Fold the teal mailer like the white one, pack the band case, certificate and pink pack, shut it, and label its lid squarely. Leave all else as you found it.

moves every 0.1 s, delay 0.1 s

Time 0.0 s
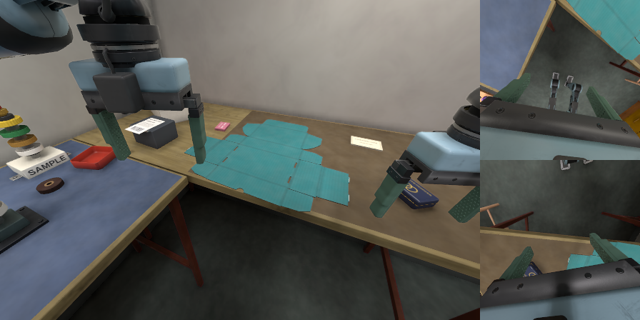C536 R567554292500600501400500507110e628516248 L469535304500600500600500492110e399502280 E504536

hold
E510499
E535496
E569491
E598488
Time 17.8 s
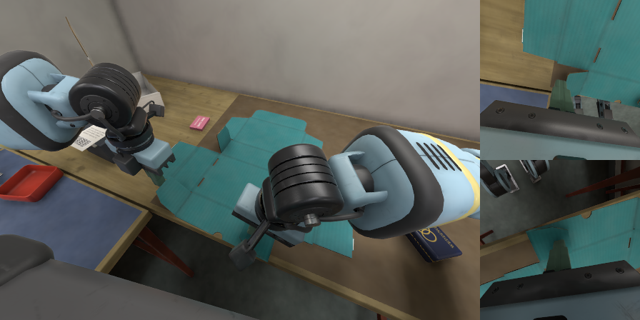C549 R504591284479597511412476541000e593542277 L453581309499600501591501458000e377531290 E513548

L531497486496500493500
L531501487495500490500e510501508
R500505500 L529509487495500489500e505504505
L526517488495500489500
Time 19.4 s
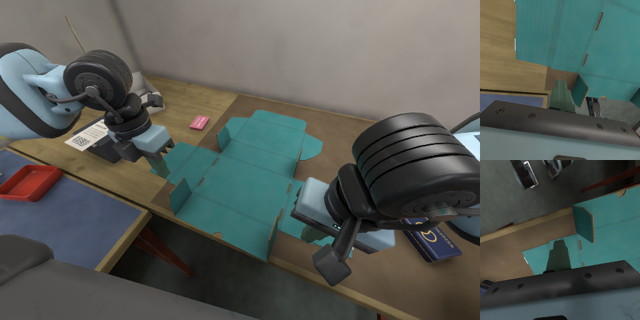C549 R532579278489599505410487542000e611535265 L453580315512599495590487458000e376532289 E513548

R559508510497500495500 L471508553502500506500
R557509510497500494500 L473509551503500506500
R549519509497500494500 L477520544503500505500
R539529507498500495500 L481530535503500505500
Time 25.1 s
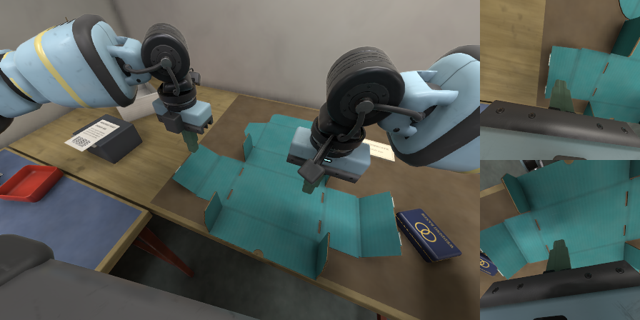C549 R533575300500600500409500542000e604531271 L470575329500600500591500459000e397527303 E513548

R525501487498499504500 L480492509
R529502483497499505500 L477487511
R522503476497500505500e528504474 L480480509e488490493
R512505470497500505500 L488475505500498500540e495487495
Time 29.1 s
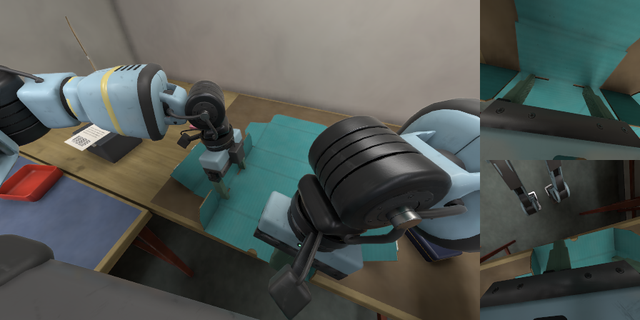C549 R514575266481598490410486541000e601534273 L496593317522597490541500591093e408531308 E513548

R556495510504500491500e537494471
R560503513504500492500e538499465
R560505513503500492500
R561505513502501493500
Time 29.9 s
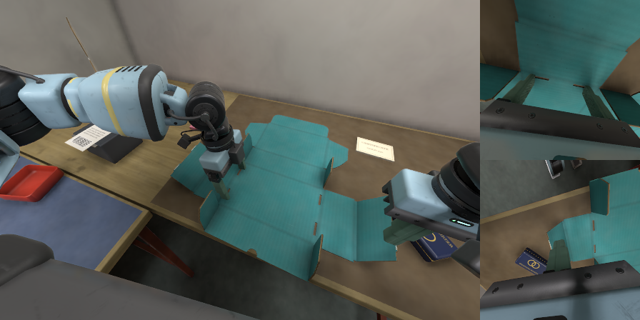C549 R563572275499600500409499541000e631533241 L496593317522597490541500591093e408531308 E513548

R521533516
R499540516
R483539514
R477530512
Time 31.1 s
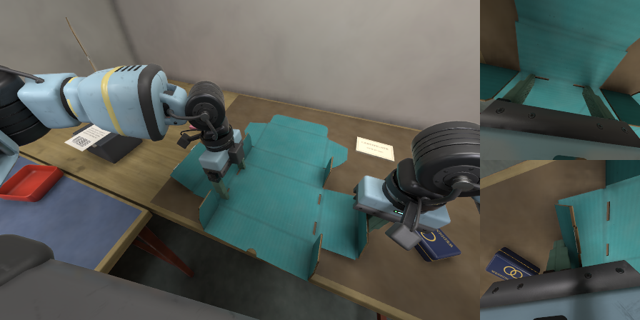C549 R563589286501600499409501541000e628542245 L495593317521597491541500591093e408531309 E513548

R485477508
R481480510
R478483511
R477488512
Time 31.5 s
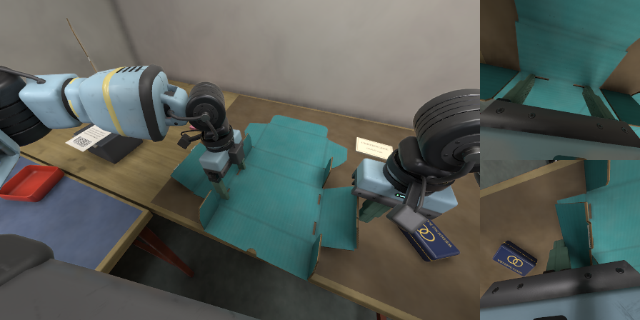C548 R559580288501600499409501541000e624537251 L495593317521597491541500591093e408531309 E513548

R478492511
R487496507
R496499503
hold
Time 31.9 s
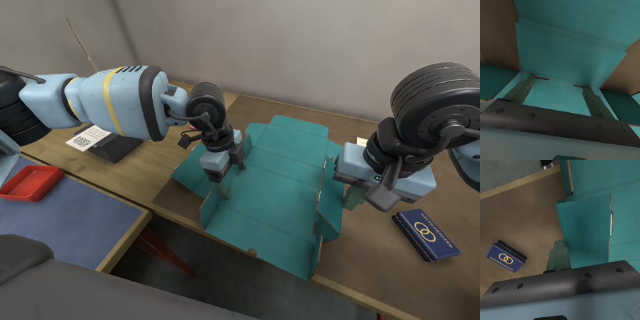C549 R551576292501600500409501541000e619535258 L496593317522597490541500591093e408531308 E513548

hold
R507498499
R514496495
R521491493
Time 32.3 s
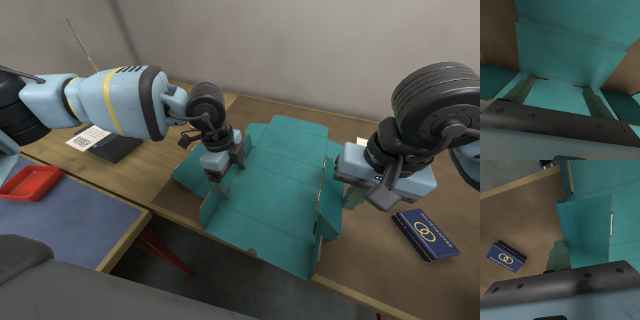C549 R552575291500600500409500541000e619535257 L496593317522597490541500591093e408531308 E513548

R524487492
R520480493e513487482
R512475496500502501540e507481488 L500511499
R497474503499513502540e498481501 L500500499
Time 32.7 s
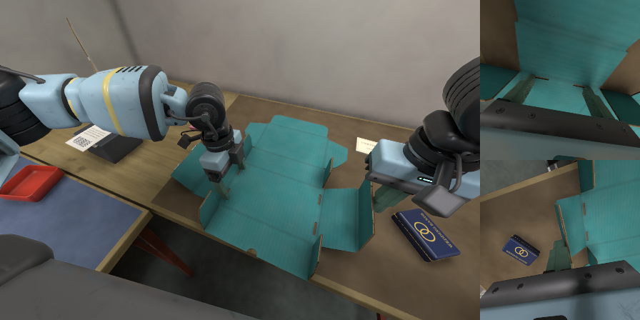C549 R561569288500600500409500541000e625532250 L495593317522597490541500591093e408531309 E513548

R482477509498526504540 L499487500500501500460
R472486512498531505540 L494476503500502499460
R467495513498532505540 L487473507501505500460
R466501514498532505540e482493519 L483477509503515501460
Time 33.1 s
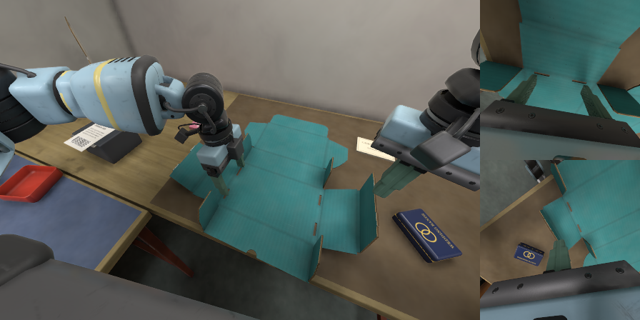C549 R554559290494600499426497568000e622525253 L494588317522597490543500590079e406529307 E513548

R465503515499532505540 L480480510504525501460
R466504515499532505540 L477485511504529502460
R466505514499532505540 L474490512505530502465
R468510513499532505535 L473495513505531502500
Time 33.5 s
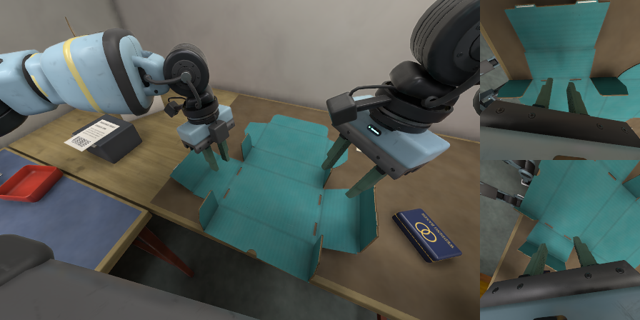C549 R539560296487599500467495594058e614523261 L486579321516598489569497573021e402526305 E513548

R471516512498532506500 L473497513505530502500e488497494
R479525509498532506500 L473499512505530502500
R487533506499531505500 L472499512505530502500
R492536504500524504500e501514501 L472500512505530502500
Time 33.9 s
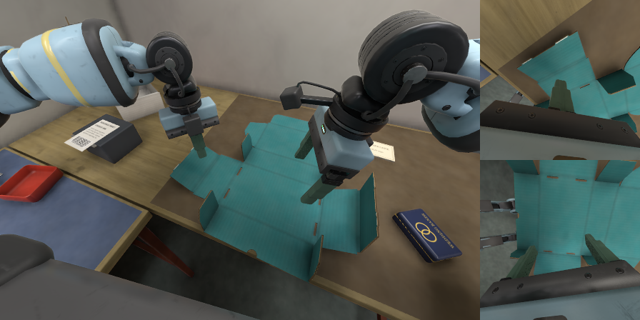C549 R527567301480598505515498599093e608525267 L474577327509599491594495534000e397525303 E513548

R494537503499516503500 L473501512505530502500
R496537502500508501500 L473503512505530502500
R496536501 L475507511505529502500
R498528501500500500500 L483517508504526502500
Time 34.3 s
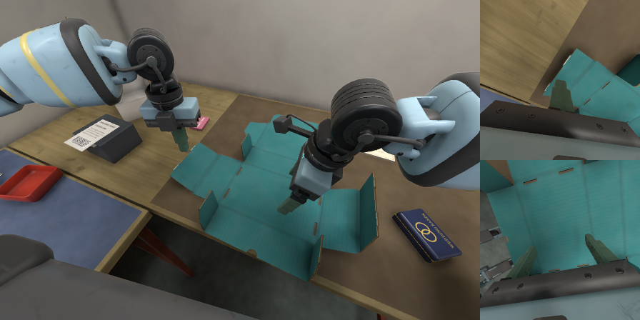C549 R524583302478597510540500591093e608533268 L462577332503600496599496489000e391527300 E513548

R499519501 L492524504503521502500e494507497
R501516500 L499522501502511501500e499506500
R501516500 L502516499501503500500e501506501
R501515499 L502509499e501504501
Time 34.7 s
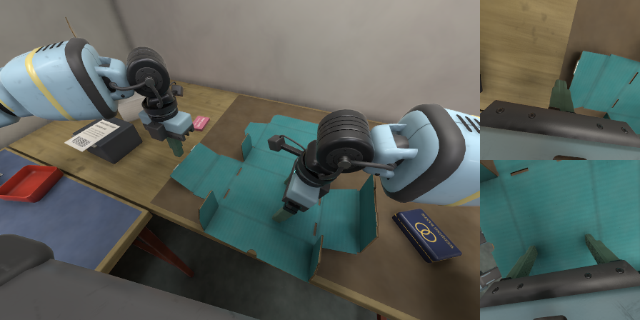C549 R523592303477597510540500591093e607538268 L457586334500600500592500460000e388530298 E513548

Le500500500
hold
L500500501
L501500500
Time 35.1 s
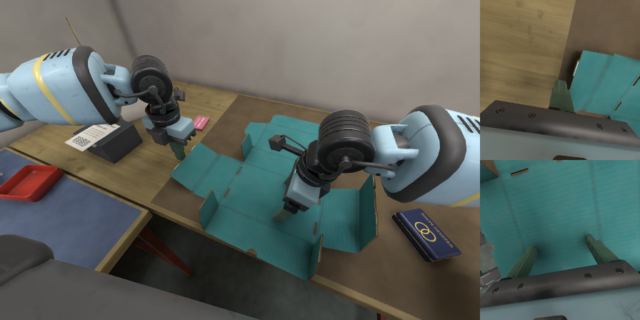C549 R523592303477597510540500591093e608538268 L457588334500600500591500459000e388531299 E513548

L507497498
L513493496
L514490496
L513488496
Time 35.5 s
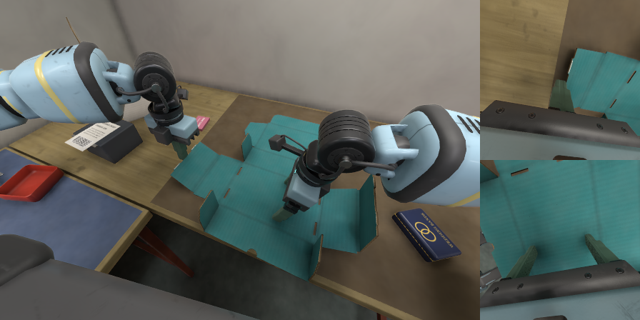C549 R523592303477597510540500591093e608538268 L460585333500600501592500460000e390530300 E513548

L515489495
L518490493
L521492492
L523495491
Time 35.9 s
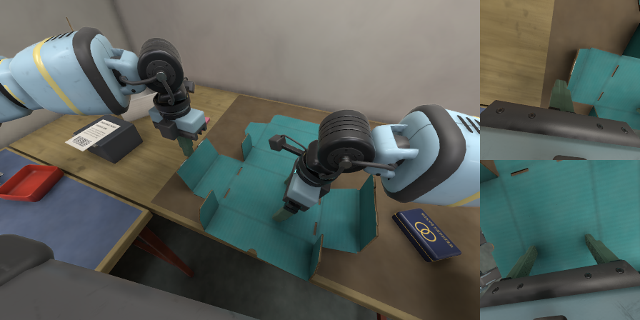C549 R523592303477597510540500591093e608538268 L467580330500600500591500459000e394528302 E513548

L525498491500500500500e517494508
L526503490
L524507491
L521511492
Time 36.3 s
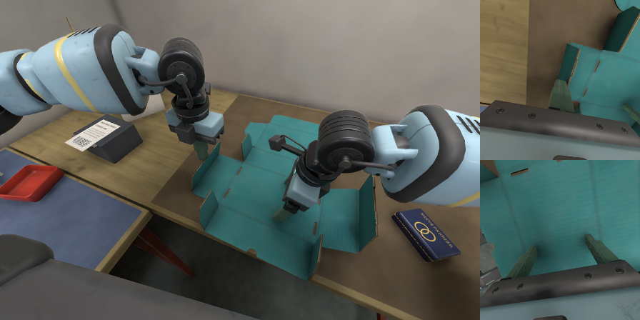C549 R523592303477597510540500591093e608538268 L477579325500600501591500459000e401526305 E513548

L516512494
L509509498
L495499504
L481490510
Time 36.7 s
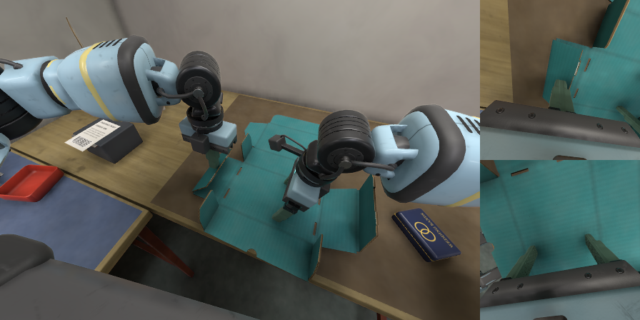C549 R523592303477597510540500591093e608538268 L482583323500600500591500459000e406528308 E513548

L474488513
L473494513
L478507511e482502492
L485519508e488507495
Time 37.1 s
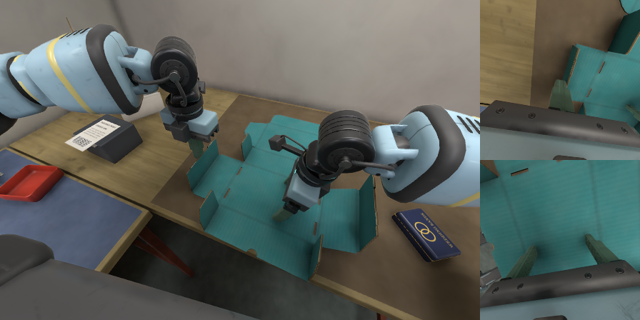C549 R523592303477597510540500591093e608538268 L472579328500600501591500459000e399527304 E513548

L497527503e498510500
L506529499
L510527497
L510523498
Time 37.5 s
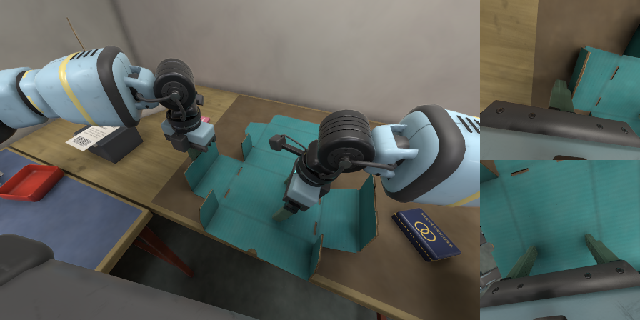C548 R523592303477597510540500591093e608538268 L471590328500600500591500459000e396530304 E513548

L509509497
L508501497
L506495498
L505490499
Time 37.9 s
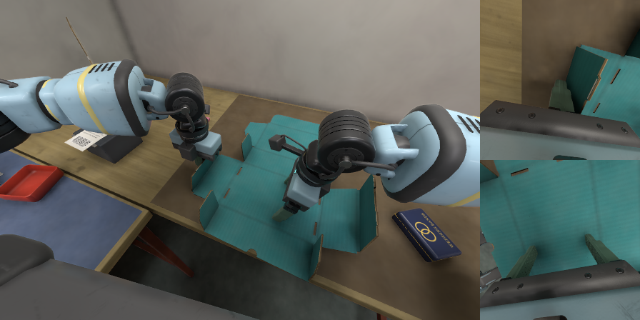C549 R523592303477597510540500591093e608538268 L474593327500600501591500459000e399533305 E513548

L506485498
L508481497
L512479496
L516478494
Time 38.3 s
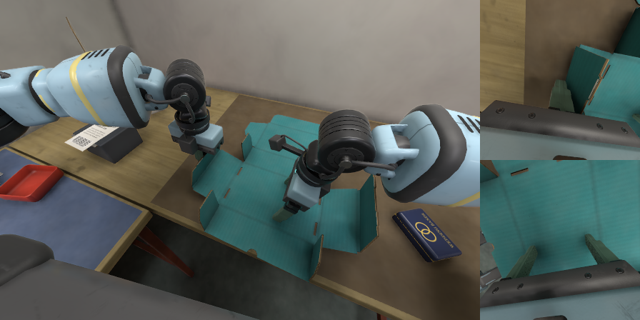C549 R524592303477597510540500591093e608538268 L475586326499600501591501460000e401530305 E513548

L520480492
L523483491
L524489490e517491506
L522493491e517492504
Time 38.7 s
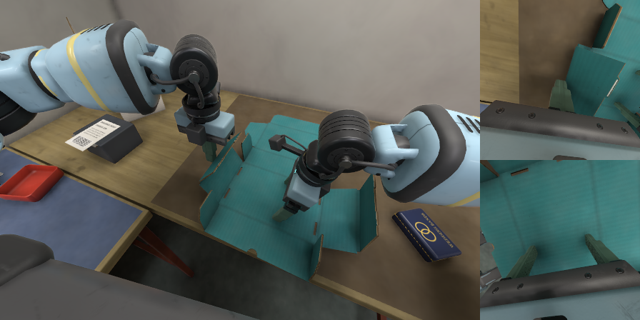C549 R523592303477597510540500591093e608538268 L482577323499600501591501460000e406526307 E513548

L515499494
hold
L502504500
hold
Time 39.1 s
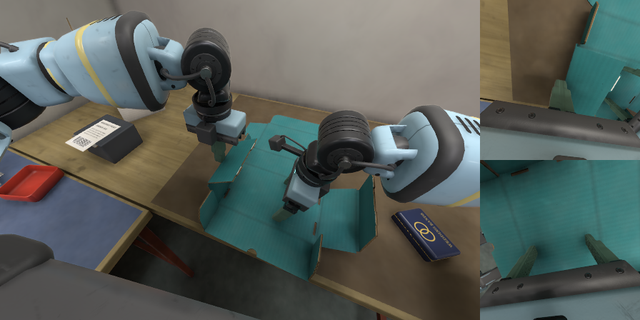C549 R523592303477597510540500591093e608538268 L487575321500600501591500460000e411523309 E513548

L500504501
L492504505498500500500
L482504508496500499500
L472503511495501498500
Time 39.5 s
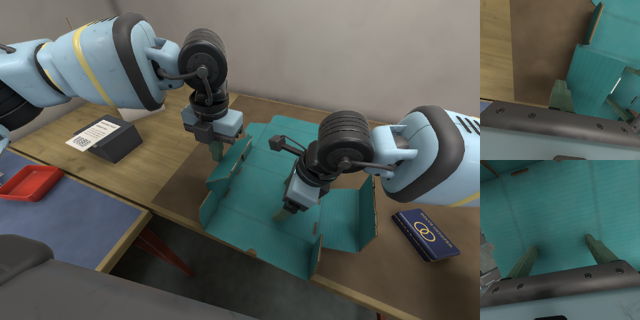C549 R523592303477597510540500591093e607538268 L485576322500600499591499459000e409524308 E513548

L466501511494501498500
L466503498493500499500
L471506483493500499500
L480507471494501499500e475503487
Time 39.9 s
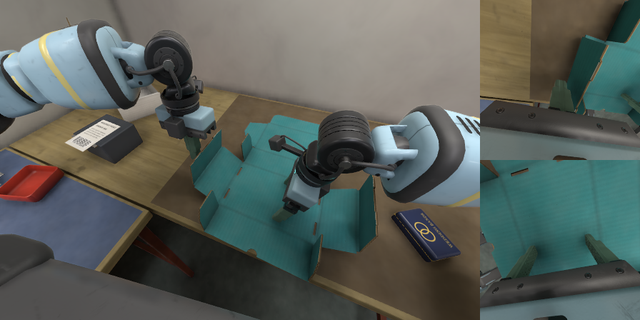C549 R523592303477597510540500591093e608538268 L471577322503599490591493459000e398527304 E513548

L488507465494501499500e480502489
L492508462493500499500e482505490
L492509462493500499500e483506490
L492507463493501498500
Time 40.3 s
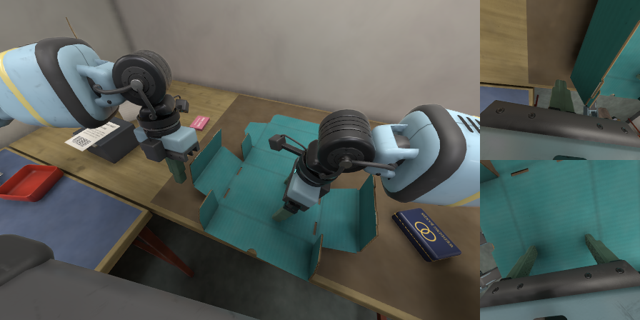C549 R523592303477597510540500591093e608538268 L465580307505598481591488459000e388529299 E513548

L493508462493501498500
L500509463495500499500
L509509465
L522508474e518499513
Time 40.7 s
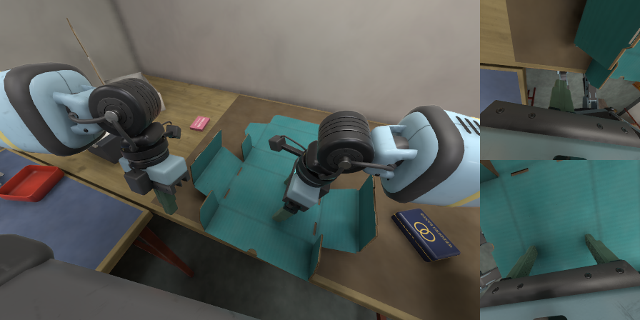C549 R523592303477597510540500591093e608538268 L464583290507596473590482460000e383532295 E513548

L531507483
L530506491
L522504496
L512502498
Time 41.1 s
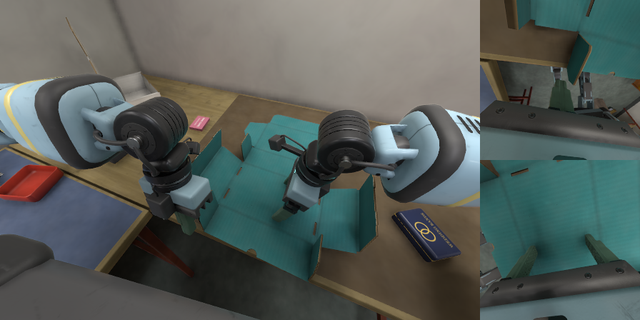C549 R523592303477597510540500591093e607538268 L475586282506596473590483460000e393532302 E513548

L504501500500500500500
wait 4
L500501502
hold
hold
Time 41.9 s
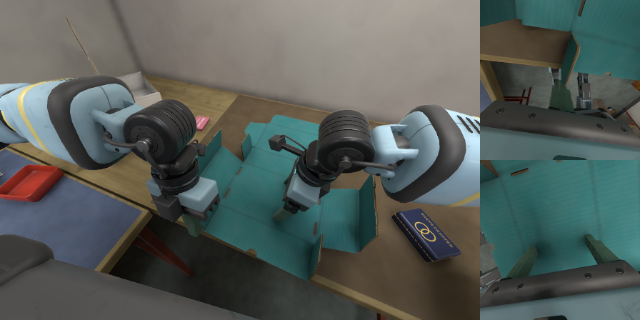C549 R523592303477597510540500591093e608538268 L477586282507596473590483460000e396532304 E513548

hold
L502500506
L504499510
L505494511
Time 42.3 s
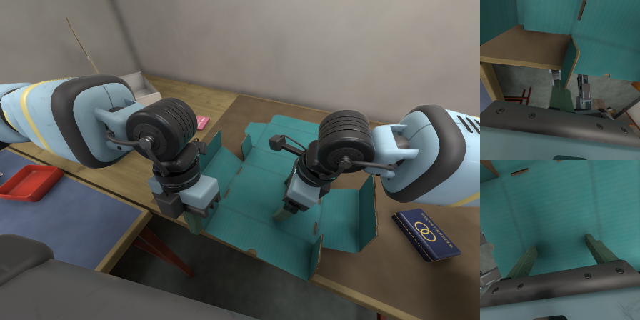C549 R523592303477597510540500591093e608538268 L477586283506596473590483460000e396532304 E513548

L506489514501500499500
L507486517503499499500
L508485519505499498500e502487500
R500515499 L510487522506499497500
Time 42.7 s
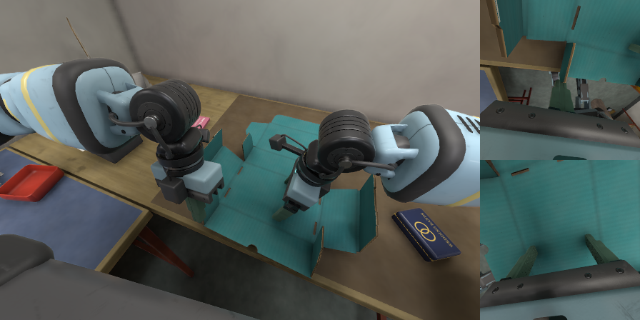C549 R524592304477597510541500591093e608538269 L479581288507596474590483460000e398531305 E513548

L511490525506498497500
L511495525506498497500
L511498526505499498500
L510502524
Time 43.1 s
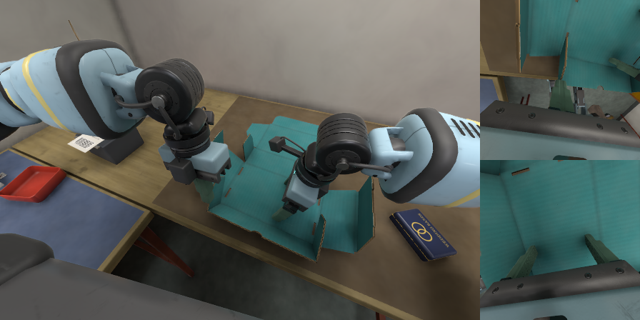C548 R524594304477597510541500591093e608539269 L483577297511598482590482460000e400529305 E513548

L509505522
L507507518
L505506513
L502498506
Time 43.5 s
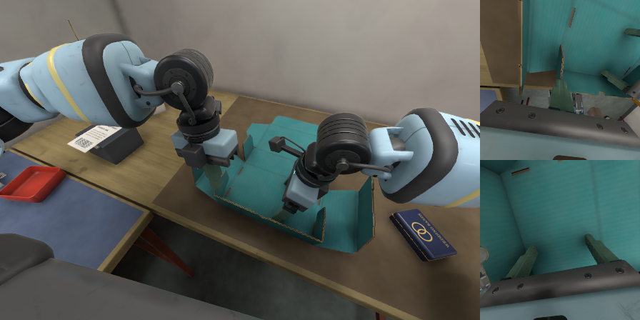C549 R524594304477597510541500591093e607539269 L487577304511598483590483460000e403529307 E513548

L501487504
Re499507501 L507480516502500499500e506487501
L513481531502500499500e514487503
L518490542502499499500
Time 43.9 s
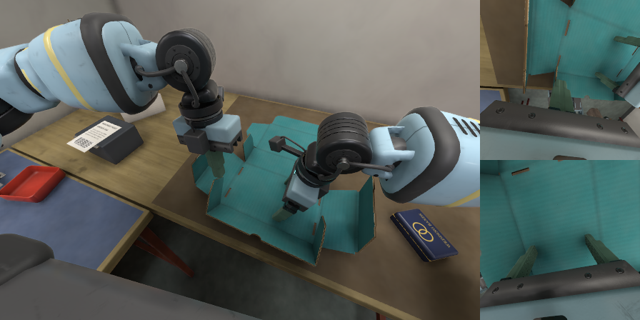C548 R524593304477597510541500591093e607538268 L489570309512598485590483460000e405525307 E513548

L521497547502499499500
L521501548502500499500
L521503548502500499500
L521503548502500499500e533500505
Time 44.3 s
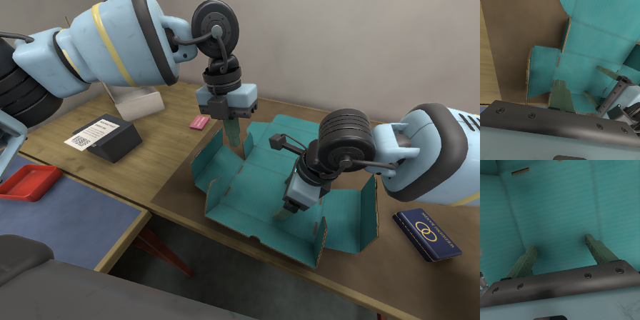C549 R523592303477597510541500591093e607538268 L497568328513598487590483460000e416523310 E513548

L521504547502499499500e536499504
L521506547503499499500
L519512544503500499500
L514527533503500499500
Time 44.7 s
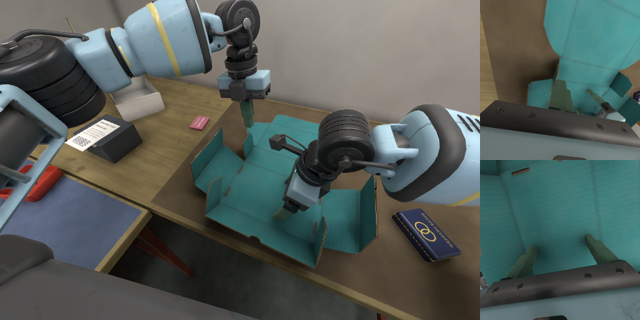C549 R524592303477597510541500591093e607538268 L507569349515598490590482460000e432524312 E513548

L508540519
L503539508502499499500
L500530500
L497516495
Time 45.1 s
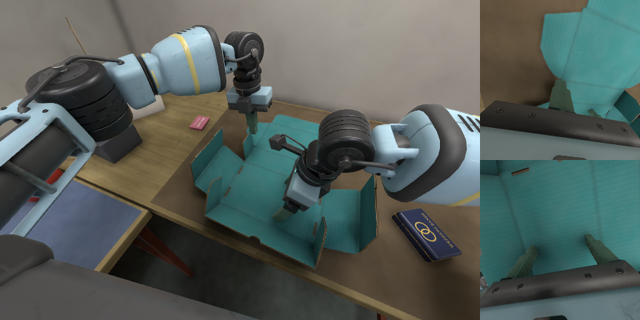C549 R523592303477597510541500591093e607538268 L510584355516598493590482460000e440531312 E513548

L496505492
L495495491
L494490489
L494487486500500500500
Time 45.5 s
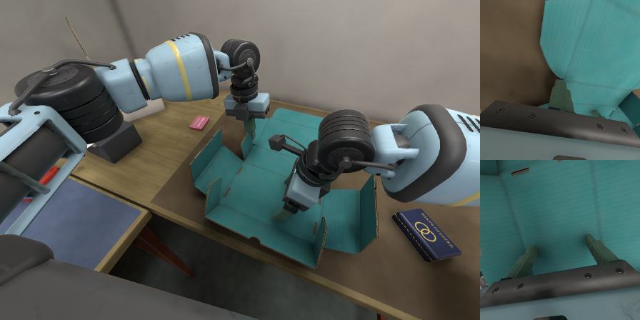C549 R523592303477597510540500591093e607538268 L508584352517598494590482460000e435533313 E513548

L494487485501500500500
L492489483504500499500
L491491481507499497500e472490497
L491493479508498496500
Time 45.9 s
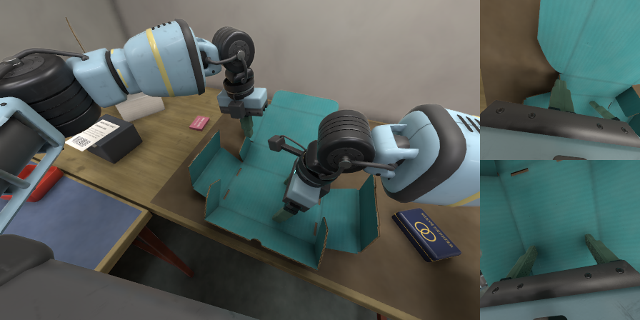C549 R523592303477597510539500592093e607538268 L505578346519598501590483460000e427529312 E513548

L491496479509498496500
L491500481508499497500
L491502482507499497500
L491505483507499498500
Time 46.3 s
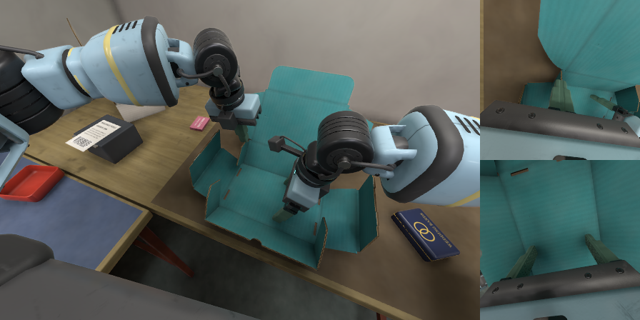C549 R523593303477597510539500592093e607538269 L502575338526595516590482460000e414527310 E513548

L492507485506499498500
L493509488504499499500
L494509491502499500500
L497509495
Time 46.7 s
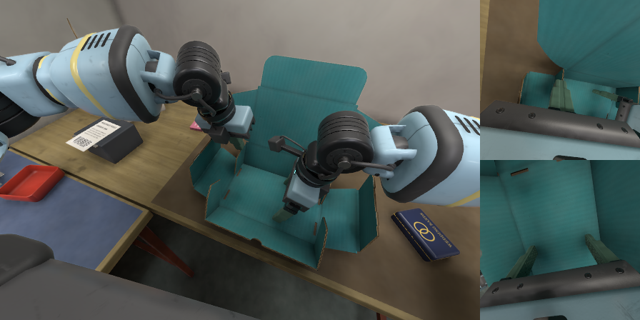C548 R523593303477597510539500592093e607538269 L499575332530592525590482459000e407527308 E513548

hold
hold
L499506502
hold
L499507500
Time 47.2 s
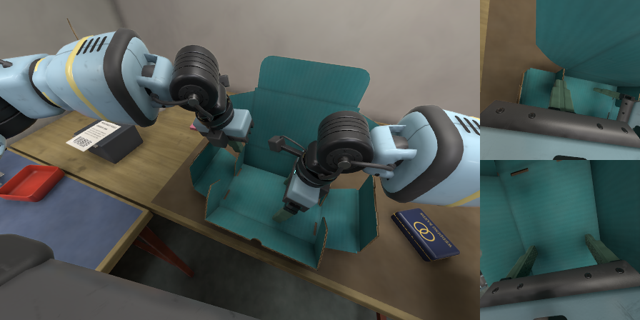C548 R523593303477597510539500592093e607538269 L499576331530592525590482460000e405527308 E513548

L498508497
L498509496
L498508497
L498507499
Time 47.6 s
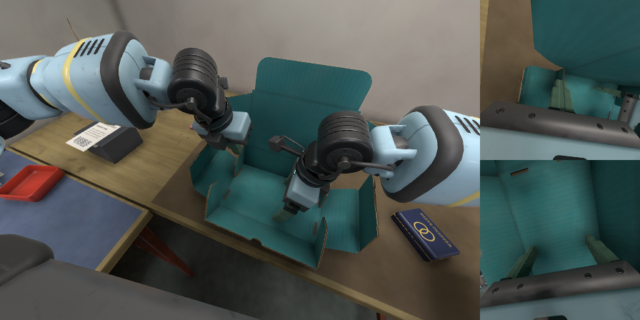C548 R523593303477597510539500592093e607538269 L498577329530592525590482460000e405527307 E513548

hold
hold
L500506502
R501512501500501499460
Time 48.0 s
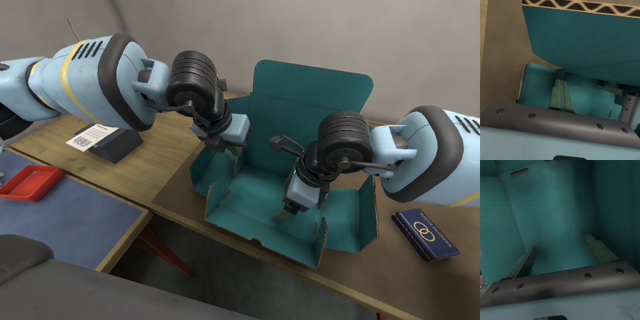C548 R523593303477597510539500592093e607538269 L498577328530592525590482459000e404527307 E513548

R501501501500501499460
R501487501500501499460
R501471500499501498474
R502462497498500496500
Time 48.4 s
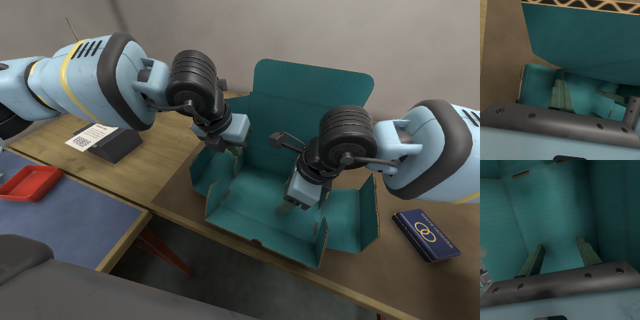C549 R524588303478597509540500592054e607537268 L498577328530592525590482459000e404527307 E513548

R503462495498500495500
R505465492498500495500
R508472485498500495500e500477497 Le501503501
R511479477497500494500
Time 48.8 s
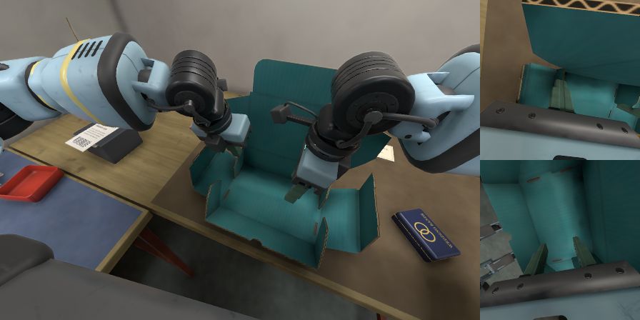C549 R526573300486599507540500592050e605527269 L498577328530592525590482459000e404527307 E513548

R514488471497500494500 Le500497500
R515496469497499495500
R516502467497499495500
R514506469497500495500
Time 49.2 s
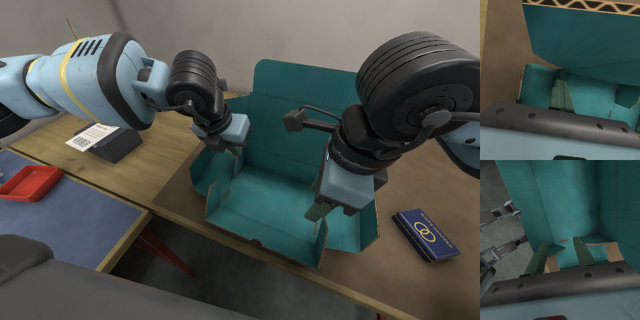C549 R532568286494600503540500592050e609521265 L498577328530592525590482460000e404526307 E513548

R509510479498500496500
R504513490498500497500
R503513499
R504510507
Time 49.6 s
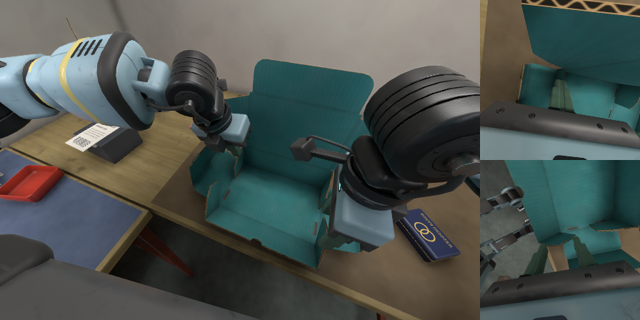C549 R535573278500600500540500592050e611521263 L498577328530592525590482460000e404526307 E513548

R506505514
R508501518
R509504521
R509506521
